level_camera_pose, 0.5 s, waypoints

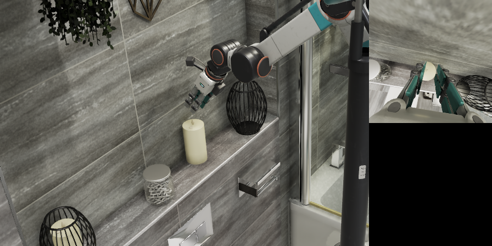R -53 869 1557, -42 82 39, 66 -3 75, 30. Camera 1095, -5 52 85, 99 10 0
R487717639458582539566497575030

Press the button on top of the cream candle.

R486719640458582540566497575030
